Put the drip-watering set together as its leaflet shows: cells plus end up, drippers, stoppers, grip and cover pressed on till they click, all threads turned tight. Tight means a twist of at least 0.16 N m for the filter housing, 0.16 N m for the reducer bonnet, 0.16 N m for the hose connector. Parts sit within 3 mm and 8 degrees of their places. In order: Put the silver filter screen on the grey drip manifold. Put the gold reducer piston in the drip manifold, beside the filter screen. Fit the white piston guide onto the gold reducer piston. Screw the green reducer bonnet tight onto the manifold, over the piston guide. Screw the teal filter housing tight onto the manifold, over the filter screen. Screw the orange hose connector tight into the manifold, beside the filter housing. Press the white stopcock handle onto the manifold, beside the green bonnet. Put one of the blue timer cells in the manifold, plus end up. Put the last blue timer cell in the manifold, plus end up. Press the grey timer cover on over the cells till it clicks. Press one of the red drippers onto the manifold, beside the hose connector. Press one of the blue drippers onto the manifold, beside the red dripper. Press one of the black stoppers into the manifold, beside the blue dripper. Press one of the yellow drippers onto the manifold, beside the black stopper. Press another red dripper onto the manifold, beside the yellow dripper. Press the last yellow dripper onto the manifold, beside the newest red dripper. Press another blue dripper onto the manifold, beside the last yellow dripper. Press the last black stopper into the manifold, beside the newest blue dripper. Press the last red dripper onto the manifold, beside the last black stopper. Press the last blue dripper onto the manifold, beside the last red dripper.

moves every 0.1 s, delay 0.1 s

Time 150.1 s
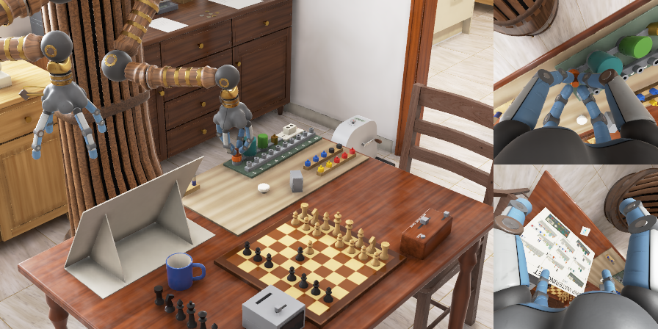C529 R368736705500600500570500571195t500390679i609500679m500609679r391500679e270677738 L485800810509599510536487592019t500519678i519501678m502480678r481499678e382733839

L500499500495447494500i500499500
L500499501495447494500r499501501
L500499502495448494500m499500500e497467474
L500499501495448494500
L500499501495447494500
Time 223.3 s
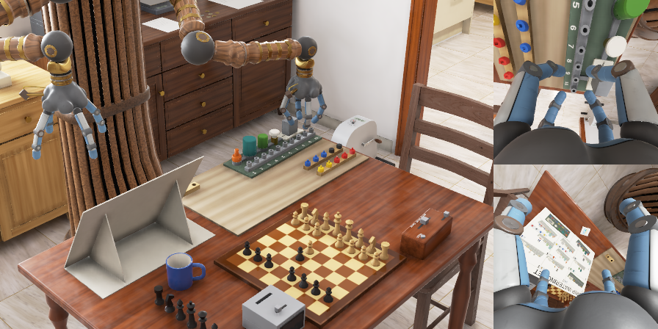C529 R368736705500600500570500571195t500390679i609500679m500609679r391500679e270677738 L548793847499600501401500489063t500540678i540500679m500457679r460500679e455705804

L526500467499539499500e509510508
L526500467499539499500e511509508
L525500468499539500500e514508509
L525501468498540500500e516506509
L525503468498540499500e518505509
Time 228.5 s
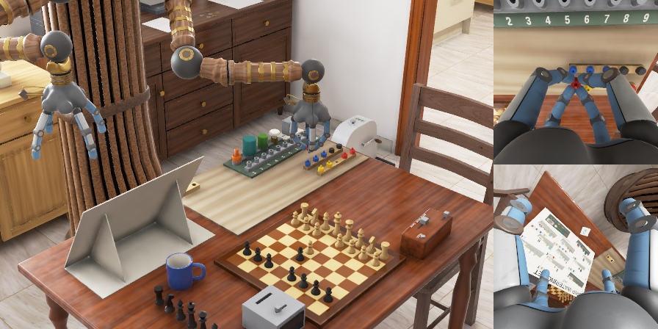C529 R368736705500600500570500571195t500390679i609500679m500609679r391500679e270677738 L547797805501600500498500600014t500519676i519503675m499485675r486497675e443720812

L447501492t500487492i479498487m501518488r520502487e452503503
L447501492e453502505
L448501492e454500506
L448501493e454498508
L448500493501499501500e455496509
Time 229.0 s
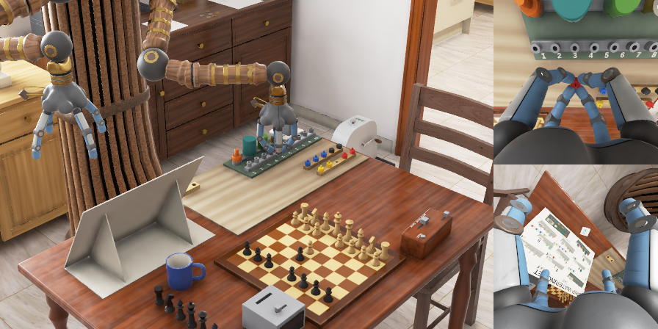C529 R368737705500600500570500571195t500390679i609500679m500609679r391500679e270677738 L519797800501600499497501600014t500519676i519503675m499485674r486497675e415722814

L452501493e459496510
L464506495e472498508
L478509498
L491507500t500489494i482498489m500515491r517502489
Lt500493497i486498493m500510495r512501493
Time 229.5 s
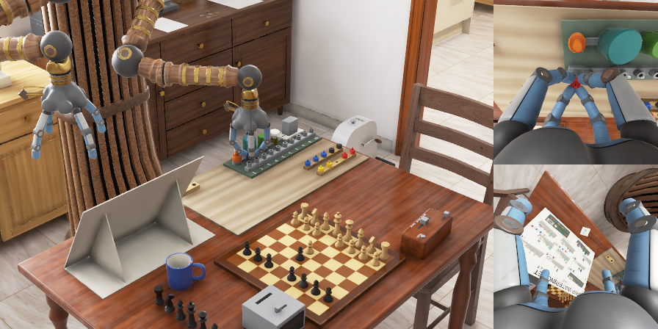C529 R368737705500600500570500571195t500390679i609500679m500609679r391500679e270677738 L497799797501600500496500600014t500519676i519503675m499485674r486497675e395721820

L500500501500500501500t500493496m500510494
hold
Li486498492
hold
hold
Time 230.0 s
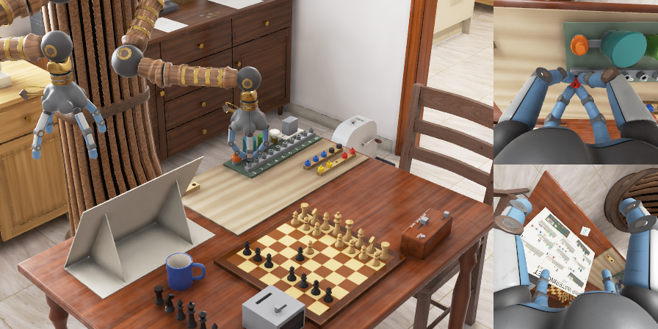C529 R368736705500600500570500571195t500390679i609500679m500609679r391500679e270677738 L496800797500600500496500600015t500519676i519503676m498485675r485497675e395721820

hold
L501500501501500500500
L502501500503500501500
L501502500
L500503501
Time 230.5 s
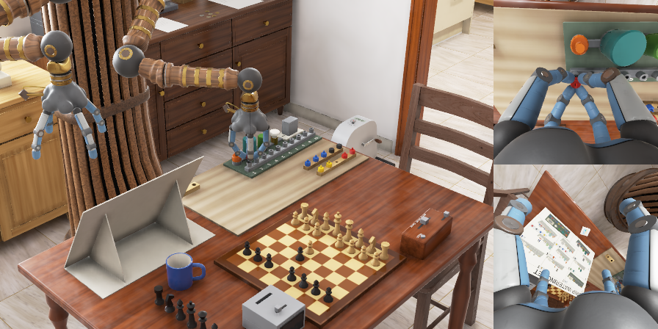C529 R368736705500600500570500571195t500390679i609500679m500609679r391500679e270677738 L497800796499600503497497600015t500519676i519503675m498485675r485497675e396721819

L499504502
L500504502
L500504501
L500505501
L500505501
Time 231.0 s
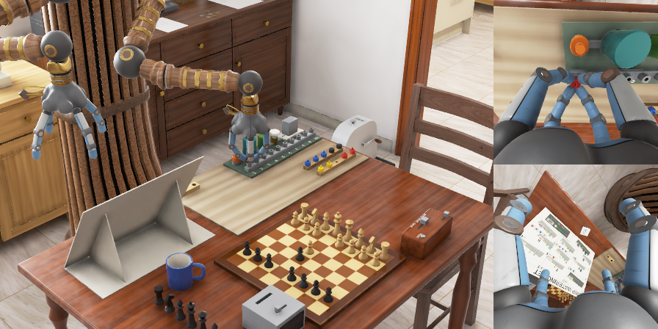C529 R368736705500600500570500571195t500390679i609500679m500609679r391500679e270677738 L497803797499600503496497600015t500519676i519503675m498485675r485497675e397722820

L500504501
L500504501t501492496i484498491m500512493r514501492
L500506501t501490494i482498489m500514491r517501489
L500507501t501488494i479498488m500517490r519501488
L500509501t501487493i478498487m500518489r520501487
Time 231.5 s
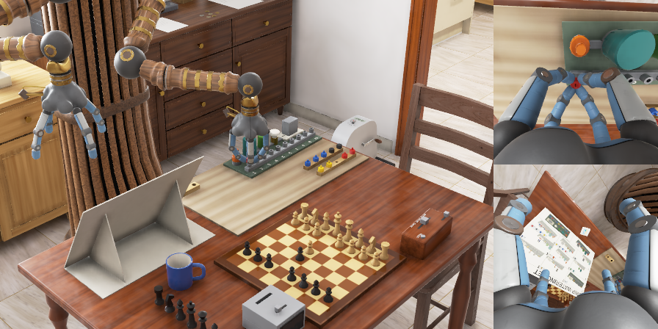C529 R368736705500600500570500571195t500390679i609500679m500609679r391500679e270677738 L497804796499600503496497600014t500519676i519503675m498485674r485496675e397723820

Lt501488493
L500500501t500487492i480497488m502519488r520504487
hold
hold
hold
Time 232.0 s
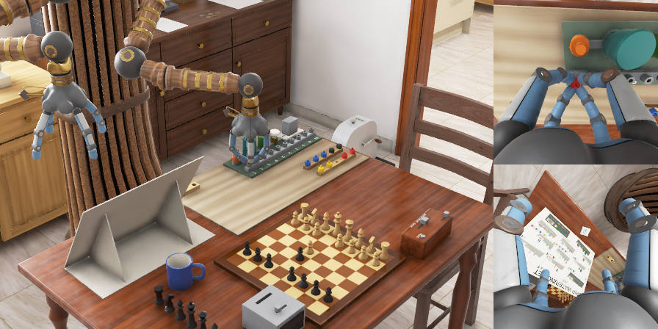C529 R368737705500600500570500571195t500390679i609500679m500609679r391500679e270677737 L497804796499600503496497600014t500519676i519503675m498485674r486497675e398723820

hold
hold
L499500502t500489494i482498490m501516490r518502489
L499499502t500495497i492499496m500507496r508501496
Lt500501500i501500500m501500500r500501500
L499496501t500501500m500499500r499500500
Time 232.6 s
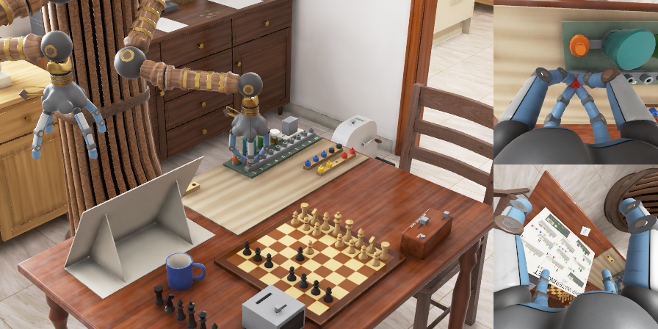C529 R368737705500600500570500571195t500390679i609500679m500609679r391500679e270677738 L497804796499600503496497600015t500519676i519503675m498484675r485496675e397723820

L499487501t500502500i502500500m500499500r499500500
L501478501t500502499m500498499r499500499
L508478503t500505500i505500500m500494500r494501500
L519484505t500513502i513499502m501485503r484502502
L534491506499500500500t500513503i513498503m501484504r483503503e530498488
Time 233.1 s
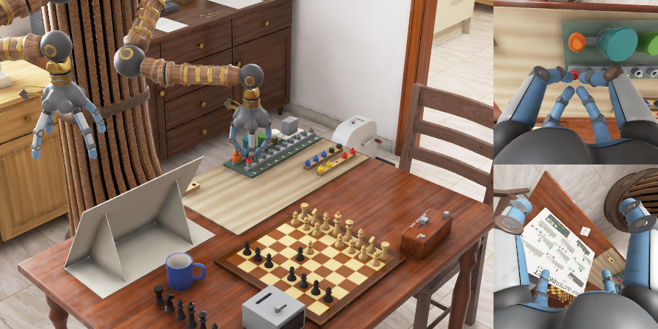C529 R368736705500600500570500571195t500390679i609500679m500609679r391500679e270677738 L499796797499600503497497600024t500524676i523503675m498480675r481497675e397721819

L548497508499501500500i511498503m502487504r486502503e543500487
L554500510499501500500t500505502r492502502e549501488
L555500511t500502501i503499501m501496501e550501491
L554500510498501499500e550499494
L554502510t500501500r499500500e550498496
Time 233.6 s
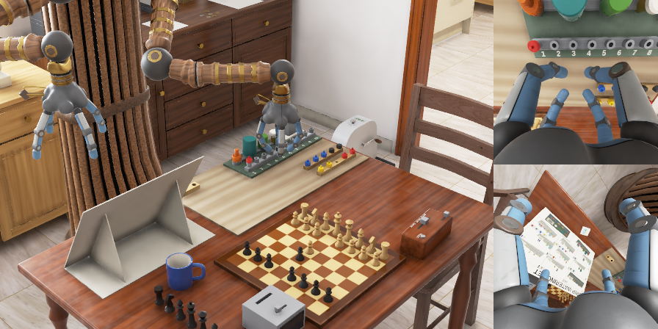C529 R368736705500600500570500571195t500390679i609500679m500609679r391500679e270677738 L526795801499600502498498600052t500536679i536500678m500465679r464500679e420721813

L551509509i501500500r499500500e548500500
L545516508e543502504
L529521506498501499500e527504506
L512522503e511506506
L502514501
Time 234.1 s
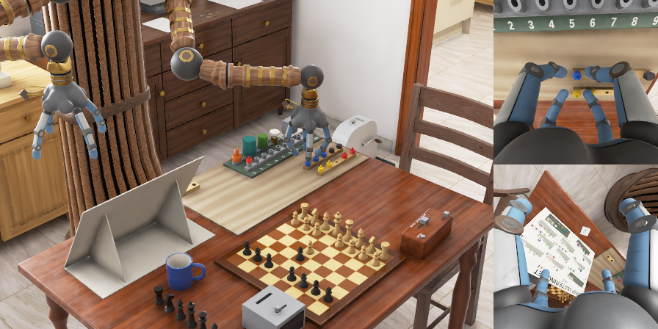C529 R368736705500600500570500571195t500390679i609500679m500609679r391500679e270677738 L548803805498600500499500600053t500537679i536500679m500464679r463500679e445721813

hold
hold
hold
hold
L501507501t500495500i496500500m500505500r505500500
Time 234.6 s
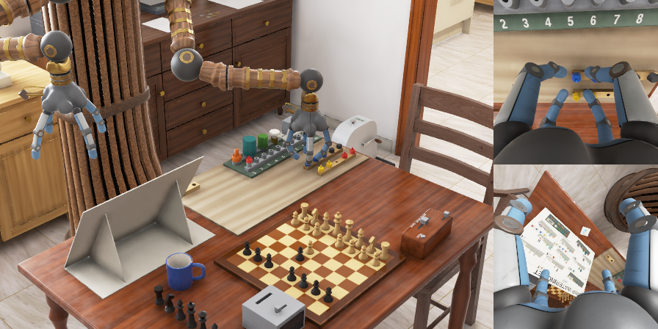C529 R368736705500600500570500571195t500390679i609500679m500609679r391500679e270677738 L548805804500600500499500600053t500537679i537500679m500464679r463500679e445723814

L501514501
L501516501t500495500i496500500m500505500r505500500
L500514501500500499500t500495500i495500500m500506500r505500500
L499509501t500495500i495500500m500505500r505500500
L499505501t500495500i495500500m500506500r505500500
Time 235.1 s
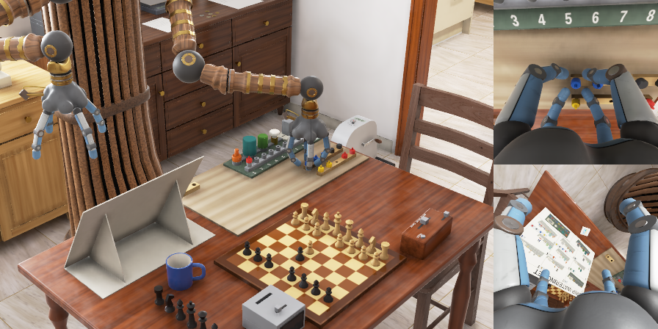C529 R368736705500600500570500571195t500390679i609500679m500609679r391500679e270677738 L548812804500600500499500600040t500530679i531500679m500470679r469500679e446725816

Lt500495500i495500500m500506500r505500500
Lt500495500i495500500m500506500r505500500
Lt500500499i495500500m500506500r500500499
Lt500501499i495500500m500506499r499500499
Li495500500m500501499
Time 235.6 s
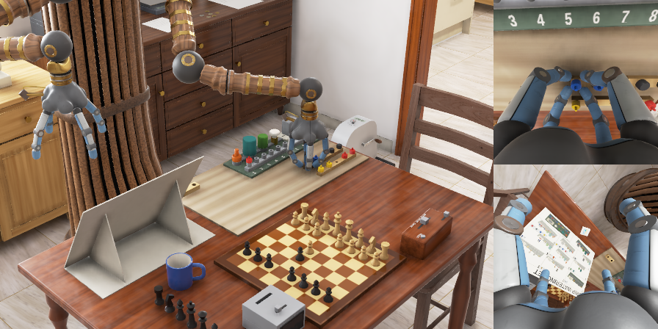C529 R368736705500600500570500571195t500390679i609500679m500609679r391500679e270677738 L548813804500600500499500600029t500526679i524500679m500477680r473499679e446726817

Li495500500
Li498500499m500503499r501501500
Lt500492496i489500493m500514493r511501495
Lt500485493i478500487m500525487r522500489
Lt500485492i477500486m500525485r522500488
Lt500491496i486500492m499516491r514501492
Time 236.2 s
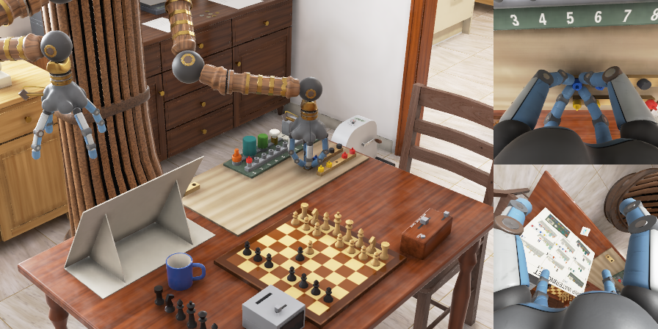C529 R368736705500600500570500571195t500390679i609500679m500609679r391500679e270677738 L548813804500600500500500600017t500522676i516500676m500485676r479498676e446726816

L502500503t500491495i485500491m500516490r514503492
L502499503t500490495m500517490r515503492
L502498503t500489494i483499490m500518489r516503491
L502496503i482499489m500519488r517503490
L502495503t500488493i481499488m500520487r518503489
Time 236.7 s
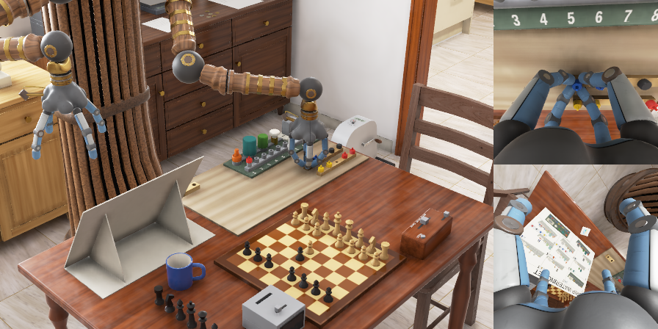C529 R368737705500600500570500571195t500390679i609500679m500609679r391500679e270677738 L548812804500600500499500600016t500521676i516500676m500485676r480497676e446725816

L502492503t500487493i480500487m500522486
L501482503t500487492i479500486m500523485r520504488e499492494
L499472504500501499500e496490492
L485470503500503500500e484494493
L471472501500505500500t500486492i481497487m501520487r519502488e470498495
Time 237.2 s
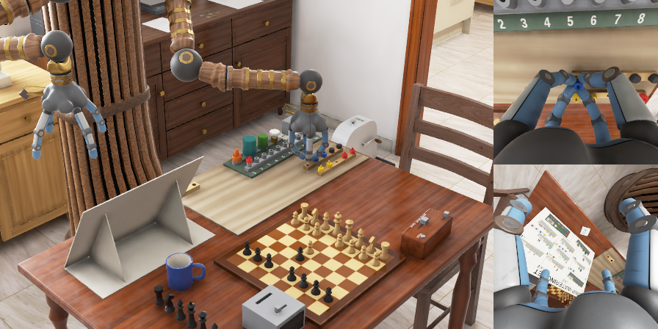C529 R368736705500600500570500571195t500390679i609500679m500609679r391500679e270677738 L547804805500600499500501600014t500521676i514502675m499487675r481497675e445723814

L458480499501506500500e459502499
L450490500501506501500e453505504
L447497501501505501500e451507508
L447499501500505501500e451506511
L448500501500506501500e453505513
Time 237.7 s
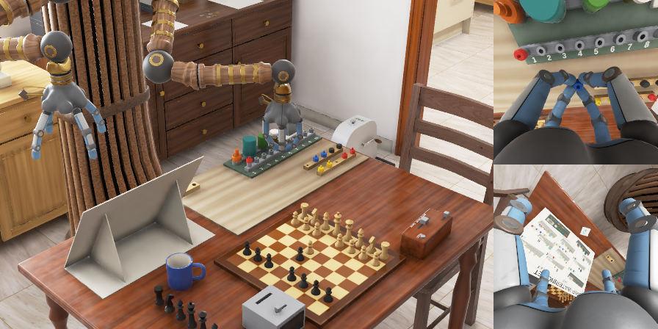C529 R368737705500600500570500571195t500390679i609500679m500609679r391500679e270677738 L523797804501600500510500599014t500521676i514502675m500487675r481497675e421725815

L451502501501506501500e457503514
L463506501501504501500
L478508501
L490507501500501502500t500488493i484498490m500517489r516502490
Lt500492496i489498494m500512493r512502494
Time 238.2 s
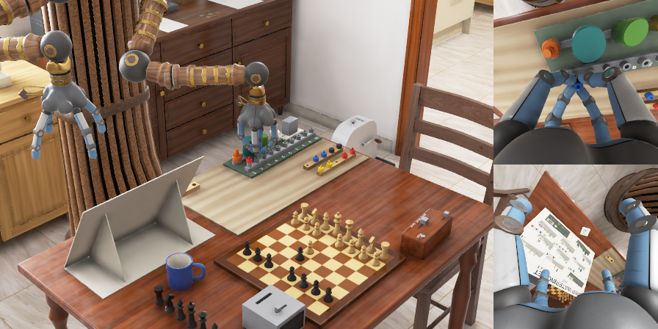C529 R368736705500600500570500571195t500390679i609500679m500609679r391500679e270677738 L503799804501600500517500598014t500521676i514502675m500487675r481497675e401727823

hold
Lr512502493
Lt500491495i488498493
hold
hold
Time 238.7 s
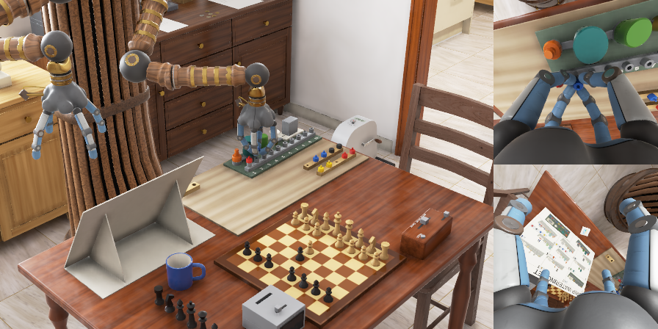C529 R368736705500600500570500571195t500390679i609500679m500609679r391500679e270677738 L503800804500600500518500598015t500521676i515502675m499487676r481497675e401727823

hold
L499500501
L498502500500500501500
L497503499501500502500
L498504499
L499504500
L500504501
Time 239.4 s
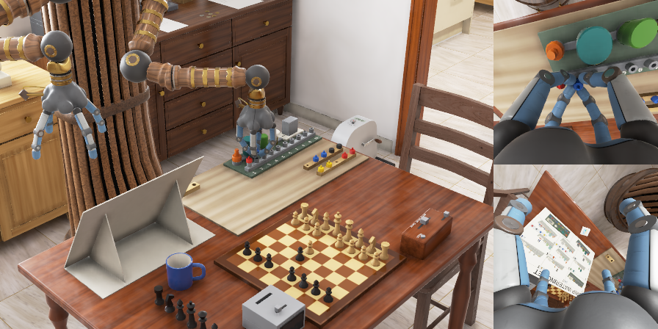C529 R368736705500600500570500571195t500390679i609500679m500609679r391500679e270677738 L502801803498600501518500598015t500521676i515502675m499487676r481497675e401727822

L500504501
L500504502
L500504502
L500504501
L500505501
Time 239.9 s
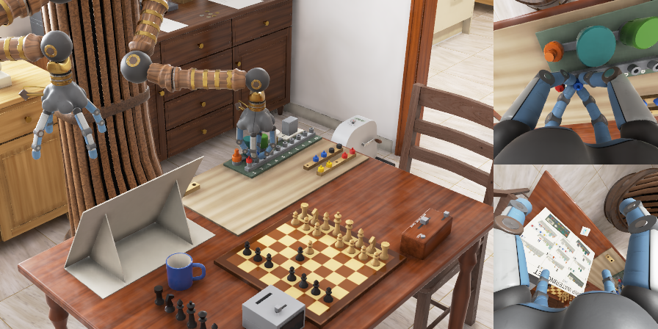C529 R368736705500600500570500571195t500390679i609500679m500609679r391500679e270677738 L502804803498600501518500598015t500521676i515502675m499487676r481497675e402728823

L500504502
L500505502t500490494i487498492r513502492
L500507502t500488493i485498490m501515490r516502490
L500508502t500486492i482498489m501518489r519502489
L500509502i481498488m501519488r520502488
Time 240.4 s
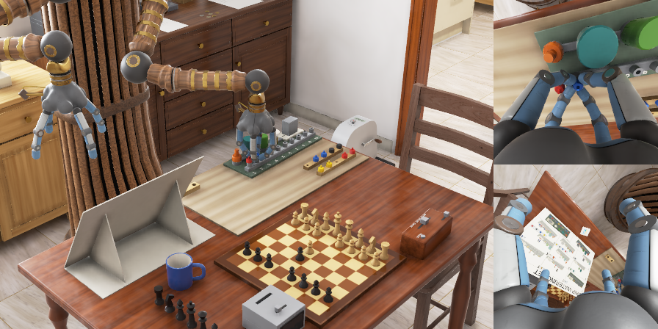C529 R368736705500600500570500571195t500390679i609500679m500609679r391500679e270677738 L502805803498600501518500598014t500521676i514502675m499487675r481497674e402729824

Li481498488m501521487r519503490
L500500501
hold
hold
hold
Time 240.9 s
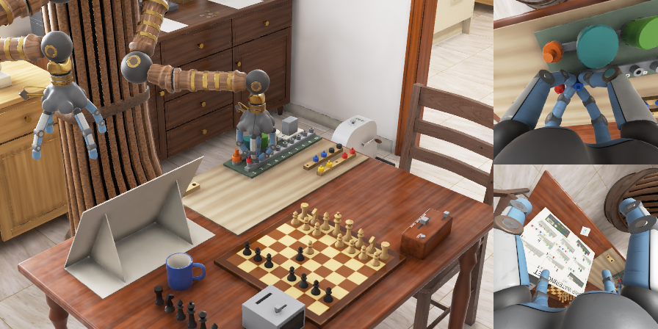C529 R368737705500600500570500571195t500390679i609500679m500609679r391500679e270677737 L502805803498600501518500598014t500521676i514502675m499487675r481497675e402729824

L500501502
hold
Lt500488493i483498489m500518488r516502490
L500500502t500495497i493499496m500508495r507501496
Lt500501500i501500500m500499500r500500501
L500499502t500501500r499500500
L500498502t500502500i502500500m500498500r499500500
L500489502t500502500i502500500m500498500r498500500
L500478502t500505500i505500500m500495500r496501500
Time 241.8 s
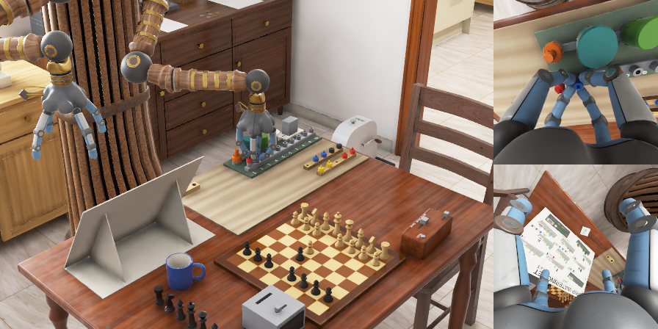C529 R368736705500600500570500571195t500390679i609500679m500609679r391500679e270677738 L502805803498600501518500598018t500523676i516502675m499485676r479496676e402729824

L505476503t500512501i516499502m501481501r486502501
L512481505500499500500t500511502i517498503m501481502r487503502
L527489511500498500500i514498503m501484503r489502503e524496489
L542495516500497500500i508499502e538499488
L550499520500496500500t500501501e546501490
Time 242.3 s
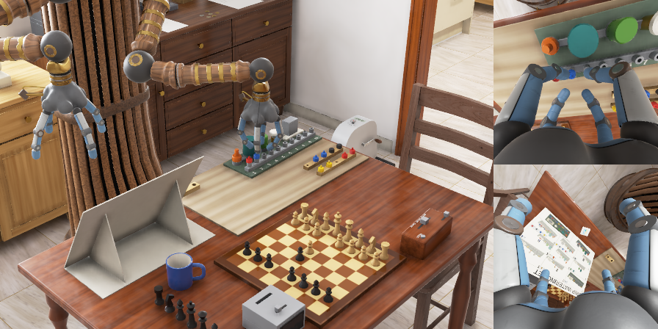C529 R368736705500600500570500571195t500390679i609500679m500609679r391500679e270677738 L508795806499600501517500599049t500535678i532500678m500467677r466499677e407727820

L552500521499496499500r499501501e548501493
L552500520499496499500m500499500e548499495
L551500520499497499500e549498496
L552499520499497499500i501500500e549497498
L552499520499496498500e550495500
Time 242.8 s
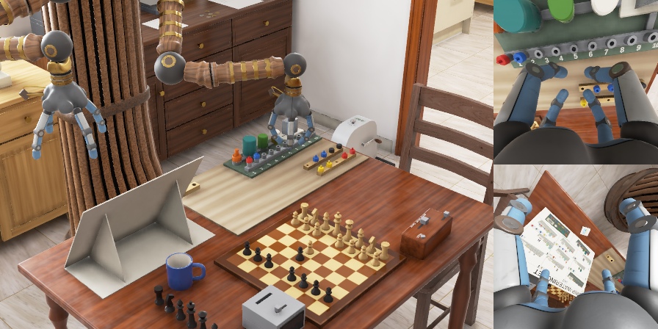C529 R368736705500600500570500571195t500390679i609500679m500609679r391500679e270677738 L536795816498600501510500600053t500536679i536500678m500464679r464500679e434726816

L552501520500496498500e549493503
L552503520500496498500e549493506
L548512519499496498500e546495509
L543521517499496498500
L528525511
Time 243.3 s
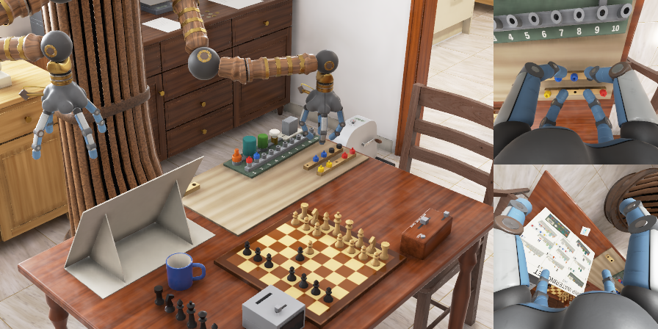C529 R368736705500600500570500571195t500390679i609500679m500609679r391500679e270677738 L564797826498600501503500600053t500536679i537500678m500463679r464500679e461723818

L513525506499498498500
L503516502
L499506501
hold
hold
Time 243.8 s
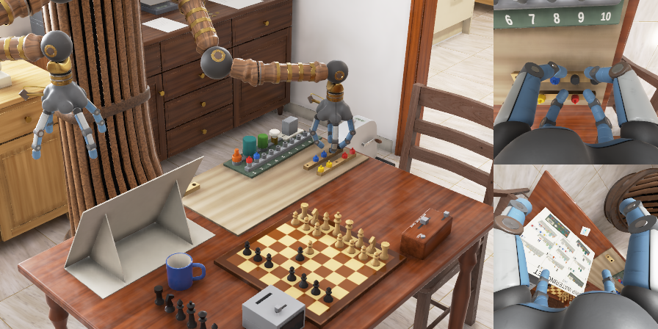C529 R368736705500600500570500571195t500390679i609500679m500609679r391500679e270677738 L572807829500600500499500600053t500536679i537500678m500463679r464500679e469725823

L501500501500500500500
hold
hold
hold
L500504500t500498500i499500500m500501500r502500500
